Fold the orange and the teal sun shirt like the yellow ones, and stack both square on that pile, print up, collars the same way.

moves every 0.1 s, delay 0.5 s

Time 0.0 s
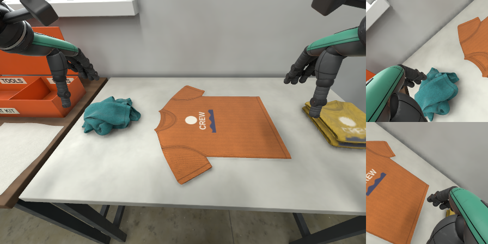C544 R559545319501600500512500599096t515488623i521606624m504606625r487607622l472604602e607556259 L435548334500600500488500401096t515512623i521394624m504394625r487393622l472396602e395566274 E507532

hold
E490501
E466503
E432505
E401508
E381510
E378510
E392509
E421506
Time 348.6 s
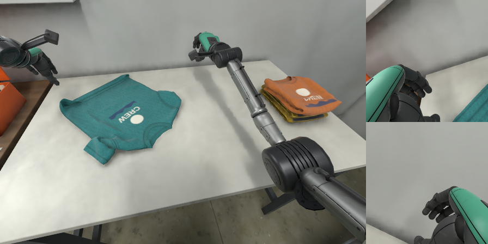C548 R515570414475573563488433573038t515520624i521573625m504574625r488573622l472575609e556572288 L387572368495596526552525419038t515480625i521427626m504427625r487426622l472424609e378538253 E496536

L491499489500497500500 B499507485
L491500490500497500500 B499507486
L492500491 B499506487
L493499491500498500500 B499505488
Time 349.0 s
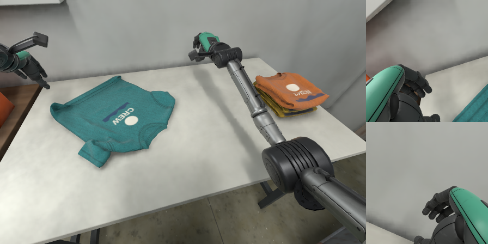C548 R515570414475573563488433573038t515520624i521573625m504574625r488573622l472575609e556572288 L382572363494596526557525422038t515480625i521427626m504427625r487426622l472424609e375537248 E496536

L495499492500498500500 B499504489
L495500493500498500500 B499504491
L495500494 B499504492
L495500495500498500500 B499503493
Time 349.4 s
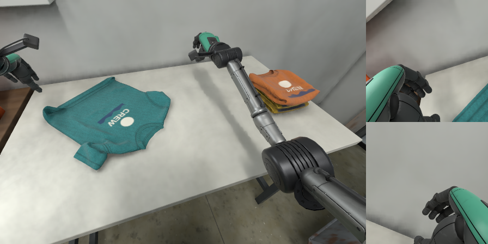C548 R515570414476573563488433573038t515520624i521573625m504574625r488573622l472575609e557572288 L378572359493596526560525424038t515480625i521427626m504427625r487426622l472424609e374537244 E496536

L497500496 B500502494
L499499497 B500502496
L499499498 B500502497
hold
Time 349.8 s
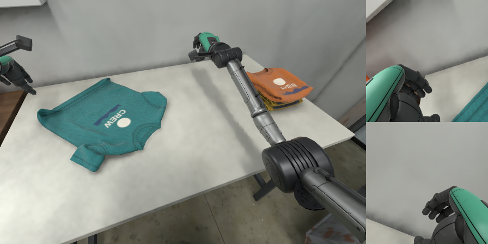C548 R515570414475573563488433573038t515520624i521573625m504574625r488573622l472575609e556572288 L376572356492596526562525425038t515480625i521427626m504427625r487426622l472424609e373536242 E496536

hold
hold
R494498488498501499500e504505496 L504504496499501500500t500497500i500502500m500501500r500501500l500502500
R487496476495502499500e508509493 L507510492497503500500t500492500i500507500m500507500r500507500l500507500
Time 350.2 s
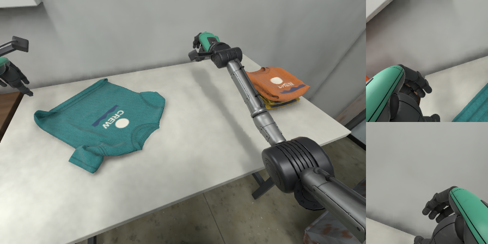C548 R515570414475573563488433573038t515520624i521573625m504574625r488573622l472575609e556572288 L374572354492596525563525426038t515480625i521427626m504427625r487426622l472424609e372536240 E496536

R484495471494503499500e511508494 L508512489497503500500t500487500i500512500m500512500r500512500l500513500
R484495471494503498500e511505496 L508512489497503501500t500488500i500512500m500512500r500512500l500512500
R485496472494503498500e509503497 L509512491496503501500t500496499i500503499m500501499r500507500l501506500
R484497472494502498500e508500498 L508512491496503500500t501489497i500506498m500503499r500504500l501503500
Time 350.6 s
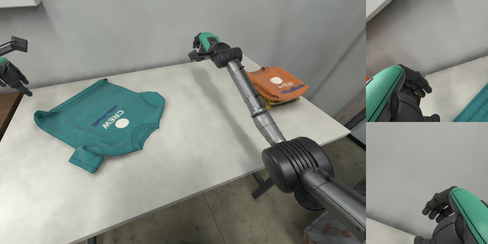C548 R513570412476574563488434574038t515520624i521573625m504574625r488573622l472575609e557573287 L375573354492597525562524426037t515480625i521427625m504427625r487426622l472425609e372536240 E496536

R484497472494502498500e504500498 L508512491497503500500t500499500i500501500m500501500
R484496471494503499500e498503498 L508512490497503500500t501491498i500506499m500505500
R484495471494503499500e497502499 L508512490496503500500t501487496i499508498m500505499
R484496472494502498500e501496503 L508512490496503500500t499502501i500500501m500502500
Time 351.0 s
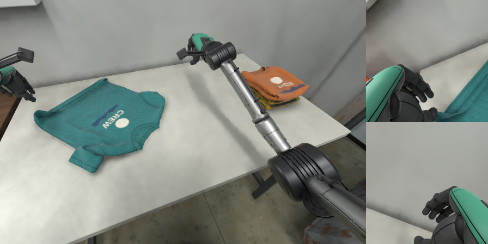C548 R507568400481580557490440580038t515520624i521573625m504574625r488573622l472575609e561576285 L379578349492598520559521422013t515467625i521439625m504438625r487439622l472438609e372536238 E496536

R485496473494502498500e499495504 L509511491497503500500t500501501i500499501
R486496473494503498500e494498503 L508512491497503500500t499508502i501497501
R486497476495502498500e496496504 L505512494
R488499479495501499500e500493505 L501511498499501500500
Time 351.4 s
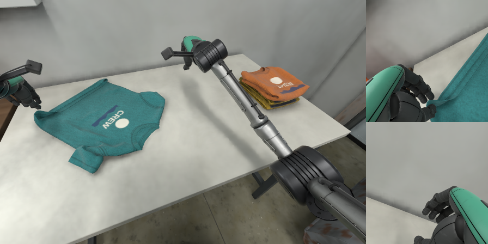C548 R500567387484584551493447585038t515520624i521573625m504574625r488573622l472575609e562577284 L382584345493598516555517418001t516459622i521445624m504441625r487441622l473439609e371536236 E496536

R490500481495502499500e498495504 L499510501i500499500
R490500482496502499500e494497503 L499510501
R489500482496501499500e496495504 L499511500
R489499481496501499500e499492506 L499511500
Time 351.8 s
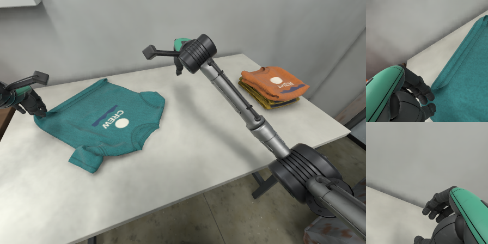C548 R494565376488588545495454589038t515520624i521573625m504574625r488573622l472575609e561575286 L385589341493599512552514416006t515463624i521442625m504442625r487441622l473439609e371536235 E496536

R490499481496502498500e496493505 L500511500
R491500482496502498500 L499510500
R492500485497501499500 L494505503
R493500488497501500500 L490502504501501500500
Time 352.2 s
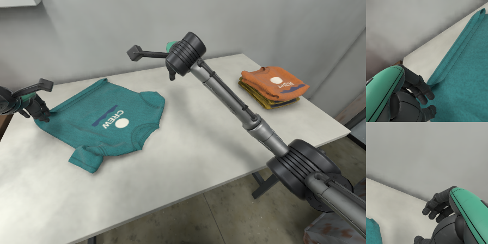C548 R489566367491591540497459591038t515520624i521573625m504574625r488573622l472575609e560573287 L385594342493599512551514415008t515465624i521441625m504442625r487441622l473439609e371537235 E496536

R494500489497501500500 L488500505501502501500
R494499489498501499500 L487499505501502501500
R494499490498501499500 L488499505501502500500
R494499490498501499500 L487499505
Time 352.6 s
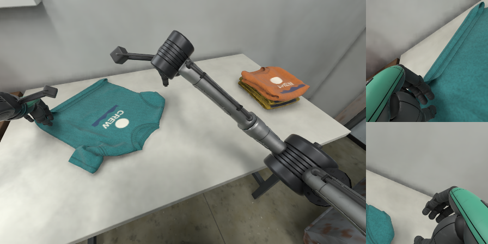C548 R486566360494593536498464593038t515520624i521573625m504574625r488573622l472575609e558572288 L384598342493599512551514415008t515465624i521441625m504442625r487441622l473439609e372538236 E496536

R494500489498501499500 L487500505501502500500
R494500489498501499500 L488500505501502501500
R495500489497501500500 L487499505
R495500490497501500500 L488499505501501500500
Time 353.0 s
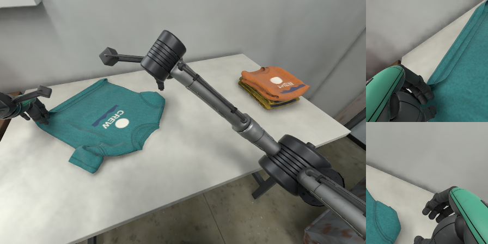C548 R483566355495594533500467595038t515520624i521573625m504574625r488573622l472575609e555572288 L378598344493599513549515414008t515465624i521441625m504442625r487441622l473439609e371538236 E496536

R494500490498501499500 L488499505501502500500
R494500489498501499500 L487500505500502501500
R494499489498501499500 L487500505501502501500
R494500489498501499500 L489499506501502500500
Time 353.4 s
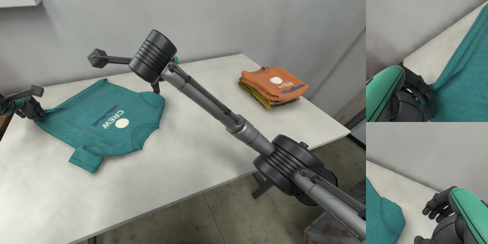C548 R480566350496595530501470596038t515520624i521573625m504574625r488573622l472575609e552572288 L373598347492599514547516413008t515465624i521441625m504442625r487441622l473439609e372538236 E496536

R494501489498501499500 L497499508501503500500
R494504489497501500500 L505499511502504501500
R494505489497501500500 L509500512502504501500
R494504489498501499500 L509500512502504501500
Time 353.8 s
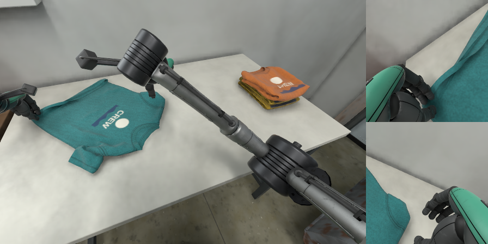C548 R478566346498596527502473596038t515520624i521573625m504574625r488573622l472575609e548572288 L367598349492599515544517412008t515465624i521441625m504442625r487441622l473439609e372539237 E496536

R494504489498501499500 L509499513502505501500
R494504489498502499500 L509499512502505501500
R494505489497502499500e495499500 L509499512502504501500
R494505489 L510500512502504500500
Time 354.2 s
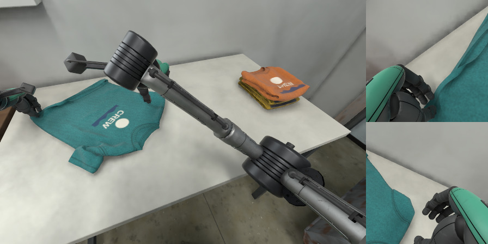C548 R475568341498597523504477597038t515520624i521573625m504574625r488573622l472575609e545573287 L368598354493598517539519410008t515465624i521441625m504442625r487441622l473439609e373540240 E496536

R494504489498501500500 L509500513502505500500
R494504489498501500500e496497501 L509499512502505501500
R496502493498500499500 L505499507
R500500498
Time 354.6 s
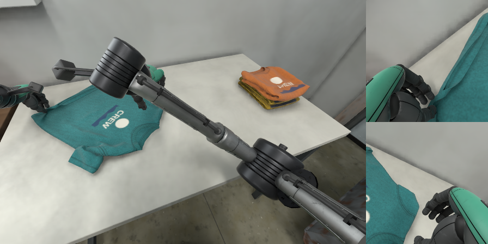C548 R473570336500598520506480598038t515520624i521573625m504574625r488573622l472575609e542573287 L372598359493598521533522408008t515465624i521441625m504442625r487441622l473439609e374541243 E496536

hold
hold
hold
hold
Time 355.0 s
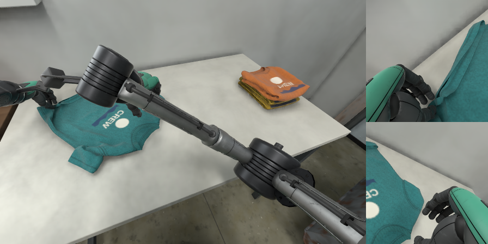C548 R470571332501598518507482598038t515520624i521573625m504574625r488573622l472575609e541572287 L375598364493597523527524407008t515465624i521441625m504442625r487441622l473439609e375543247 E496536

R500500500
hold
R501500500
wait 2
L496500501
L492499503
L491499504
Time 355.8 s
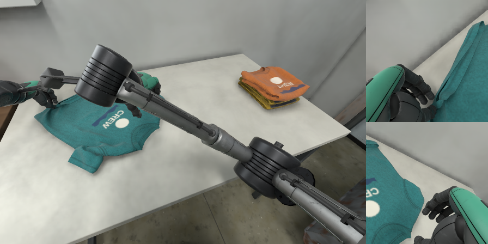C548 R470572332501598517506483598038t515520624i521573625m504574625r488573622l472575609e541572287 L375598364493597523527524407008t515465624i521441625m504442625r487441622l473439609e375543247 E496536

L490499503
L490499503
L491499504
L491499504
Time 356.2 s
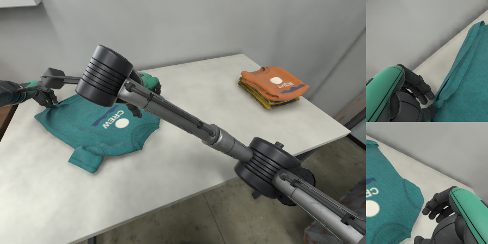C548 R471572332501598517506483598038t515520624i521573625m504574625r488573622l472575609e541572287 L374598364493597523527524407008t515465624i521441625m504442625r487441622l473439609e376543247 E496536

L491499503
L492495502e500495503
L495492502
L496489502
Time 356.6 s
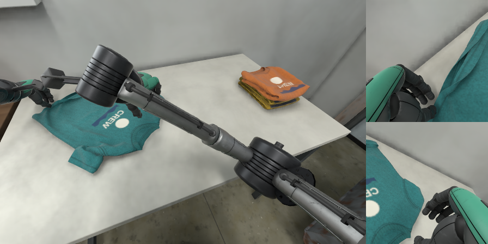C548 R471572332501598517506483598038t515520624i521573625m504574625r488573622l472575609e541572287 L370598366493597523527524407008t515465624i521441625m504442625r487441622l473439609e376543249 E496536

L496490502
L496490502
L498490502
L506491502500499500500
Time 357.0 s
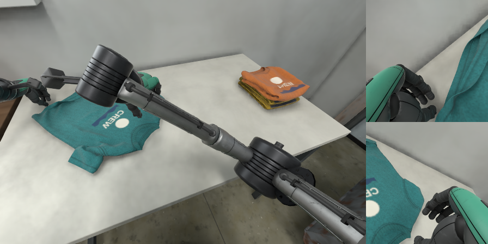C548 R471572332501599517506483598038t515520624i521573625m504574625r488573622l472575609e541572287 L366597367493597523527524407008t515465624i521441625m504442625r487441622l473439609e376542250 E496536

L516492502500498500500
L521493502500497500500
L522494502500497500500
L522494501500497500500
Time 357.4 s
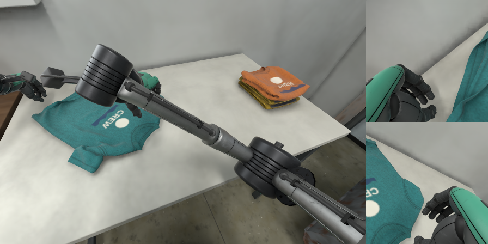C548 R471571332501598517506483598038t515520624i521573625m504574625r488573622l472575609e541572287 L364593368493597523527524407008t515465624i521441625m504442625r487441622l473439609e377541250 E496536

L522494501500497500500
L522494502500497500500
L520494502500498500500
L512496501500499500500
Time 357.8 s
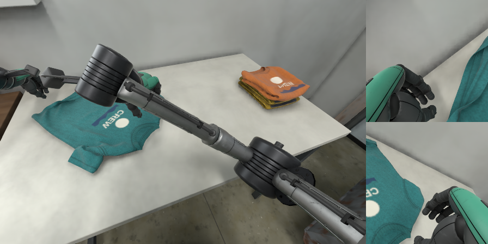C548 R471571332501598517506483598038t515520624i521573625m504574625r488573622l472575609e541572287 L371589369492597523530524408008t515465624i521441625m504442625r487441622l473439609e377540251 E496536

hold
hold
hold
L509504499501497500500
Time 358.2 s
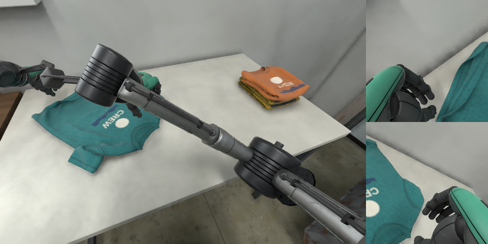C548 R471571332501598517506483598038t515520624i521573625m504574625r488573622l472575609e541572287 L380587370491597523534524409008t515465624i521441625m504442625r487441622l473439609e378541253 E496536

L518508499501495501500
L522511499501495501500
R500500500 L520511499501495501500
L520511498501494501500e505503508
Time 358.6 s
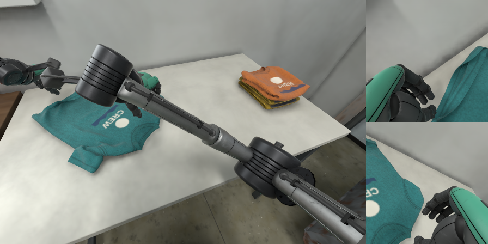C548 R471571332501598517506483598038t515520624i521573625m504574625r488573622l472575609e541572287 L382586370491597523535524409008t515465624i521441625m504442625r487441622l473439609e378541253 E496536

L519510499501495501500
L512510500501497500500
L504512501500499500500
L498512502
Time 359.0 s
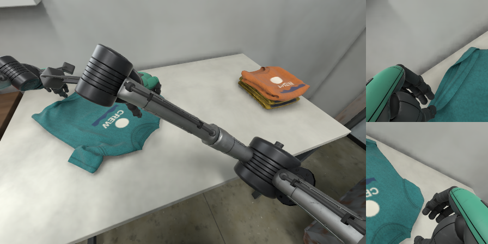C548 R471571332501599517506483598038t515520624i521573625m504574625r488573622l472575609e541572287 L390591370489597524541526413008t515465624i521441625m504442625r487441622l473439609e379543255 E496536

L497512502
L495507505
L491502507
L489499509
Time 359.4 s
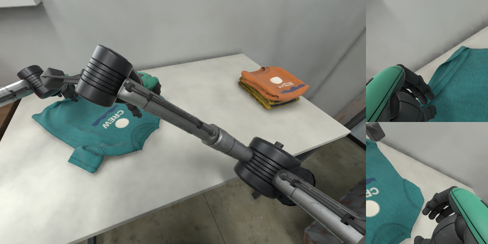C548 R470572332501598517506483598038t515520624i521573625m504574625r488573622l472575609e541572287 L395596370487596524546527415008t515465624i521441625m504442625r487441622l473439609e381545258 E496536

L488499509
L489499509
L489499509
L489499509
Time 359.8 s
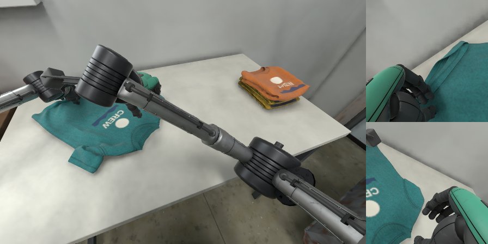C548 R470572332501598517506483598038t515520624i521573625m504574625r488573622l472575609e541572287 L393599372487596524546527415008t515465624i521441625m504442625r487441622l473439609e382546259 E496536

L489499509
L489499508
L489499508
L489499509
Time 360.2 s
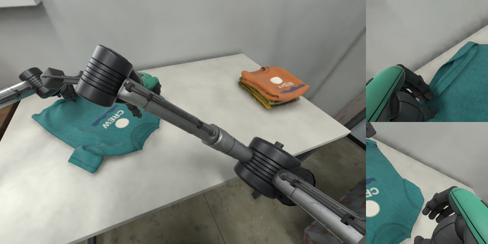C548 R470572332501598517506483598038t515520624i521573625m504574625r488573622l472575609e541572287 L388599376487596524546527415008t515465624i521441625m504442625r487441622l473439609e384546261 E496536

L489499509
L488499509
L489500509
L489499509
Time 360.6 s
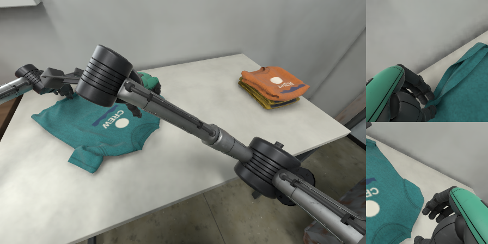C548 R470572332501598517506483598038t515520624i521573625m504574625r488573622l472575609e541572287 L383599380487596524546527415008t515465624i521441625m504442625r487441622l473439609e386547264 E496536

L490498508
L493495506
L497491505
L499489504
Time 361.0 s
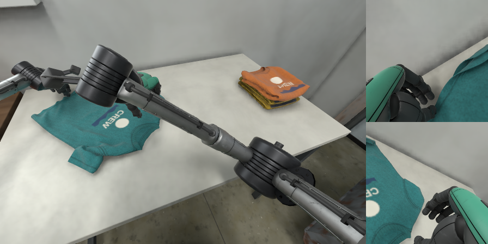C548 R470572332501598517506483598038t515520624i521573625m504574625r488573622l472575609e541572287 L378599384487596524546527415008t515465624i521441625m504442625r487441622l473439609e388547267 E496536

L499489503
L499489503e501493503
L501489503
L509491503501502500500
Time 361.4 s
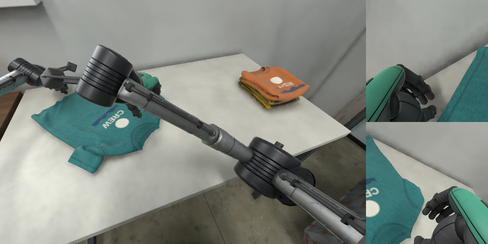C548 R470572332501598517506483598038t515520624i521573625m504574625r488573622l472575609e541572287 L375597387487596524545527415008t515465624i521441625m504442625r487441622l473439609e391546270 E496536

L518493502502503501500
L521494502502504501500
L521494502502504501500
L522494502502504501500
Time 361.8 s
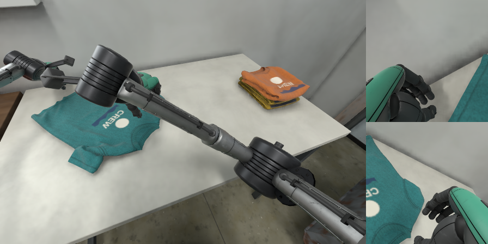C548 R470572332501598517506483598038t515520624i521573625m504574625r488573622l472575609e541572287 L375593388487596524546527415008t515465624i521441625m504442625r487441622l473439609e391544271 E496536

L522494502502504501500
L522494503502504501500
L520495502502504501500
L513497501
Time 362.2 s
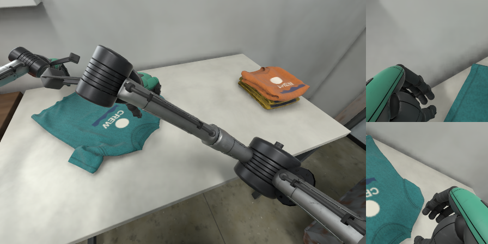C548 R470572332501599517506483598038t515520624i521573625m504574625r488573622l472575609e541572287 L383590389487595527540530414008t515465624i521441625m504442625r487441622l473439609e391544270 E496536

hold
hold
hold
R495504497499502501500e498497502 L496500494498505499500t500507500i500494500m500493500r500494500l500494500
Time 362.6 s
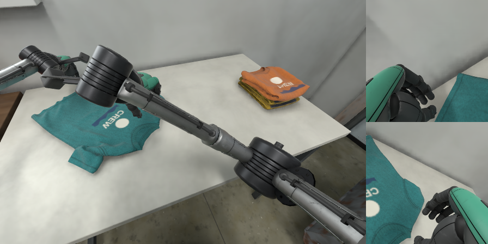C548 R470572332501599517506483598038t515520624i521573625m504574625r488573622l472575609e541572287 L393587391487594531535534412008t515465624i521441625m504442625r487441622l473439609e391544270 E496536

R490508494498504502500e497494503 L492501488496510499500t500512500i500488500m500488500r500488500l500488500e487493488
R488509493498505503500e495493504 L489502485496513499500t500514500i500487500m500486500r500488500l500487500
R488508493498505503500e495492503 L490502485495513499500m500491500r500491500
R489509493498505502500e495492503 L490502485495512499500
R489509493498505502500e494492503 L490501486495512498500
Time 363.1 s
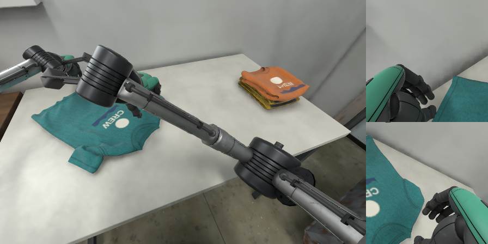C548 R470572332501599517507483598038t515520624i521573625m504574625r488573622l472575609e541572287 L394587391488594531533533412008t515465624i521441625m504441625r487441622l473439609e390544270 E496536

R489509493498505503500e494493503 L491502485495513498500i500499500
R488508493498505503500e493492503 L491501486495513499500
R488509493497505502500e493492503 L490501486495512499500
R489510493497505502500e493492502 L490502486495512499500
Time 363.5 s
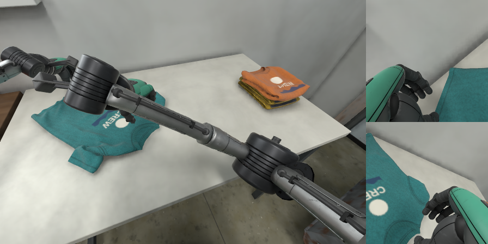C548 R465576329499599514515486598038t515520624i521573625m504574625r488573622l472575609e539568289 L390589384494596526517527405036t515479624i521428625m504427625r487428622l473425609e385541264 E496536

R489509494498505503500e493492502 L491502485496512499500
R489508493498505503500e493492501 L491502485496512499500
R488509493498504502500e492492501 L491502486495513499500
R488509493498504502500e491492501 L491501487495513498500
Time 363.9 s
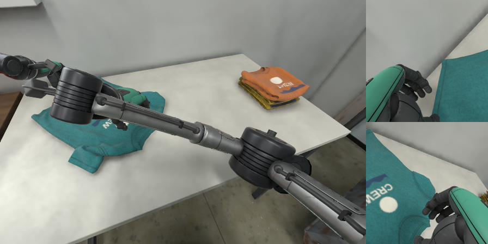C548 R460580326496599512523490597038t515520624i521573625m504574625r488573622l472575609e536565290 L385589378500598520500520402038t515480624i521427625m504427625r487427622l473425609e382541260 E496536

R489509494497505503500e492493501 L491503486495512499500
R489509493497505503500e491492501 L490502486495512499500
R489509493498505502500e491492500 L490501486495513499500
R490508494498504502500e491492499 L492501487496512499500
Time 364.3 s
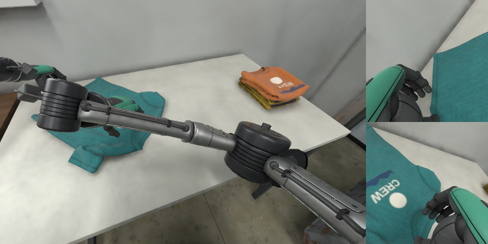C547 R455584323493599509531494595038t515520624i521573625m504574625r488573622l472575609e532562291 L381591371504599513482513403038t515480624i521427625m504427625r487427622l473425609e381541259 E496536

R493504496e495495500 L496501492497507500500
R498501498500501501500
L500500499
hold
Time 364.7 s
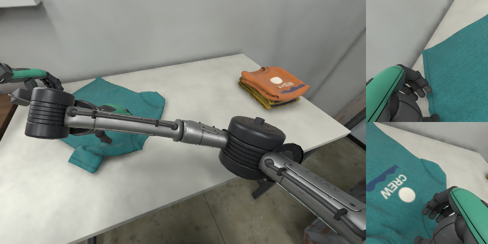C548 R450589320490599506537498593038t515520624i521573625m504574625r488573622l472575609e528558291 L377591365507600504464507407038t515480624i521427625m504427625r487427622l473425609e383542261 E496536

hold
R500504500 L501503499
R500508501e501497501 L502507499
R500510501e502495503 L502508499
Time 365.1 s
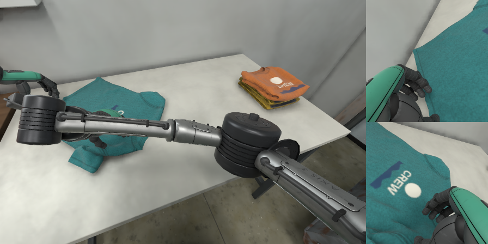C548 R447590319488599505541500591038t515520624i521573625m504574625r488573622l472575609e527557291 L376592362508600500456504410038t515480624i521427625m504427625r487427622l473425609e384542262 E496536

R500509501499500500500e501495502 L502508498
R501510500499500499500e501497502 L501508498
R500508500e501497502 L501507499
R500509500e501498501 L502509498
